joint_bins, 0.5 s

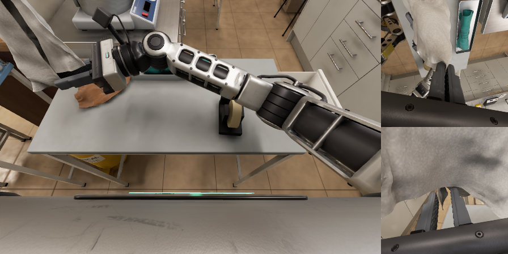R joints 54 -3 -69 76 120 -42 -69, 352 268 1003, -31 95 -9, 95 31 0, 20. L joints 115 67 -71 98 121 -104 118, 388 275 1216, 19 -41 -89, 92 -24 31, 3. Torso joints 399. Base. Head 0 62. Camera 104 0 1253, 47 0 -88, 0 -100 0

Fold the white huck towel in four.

126 123 128 121 127 127 124 47 128 128 128 128 128 128 128 10 128 128 128 128 128 128
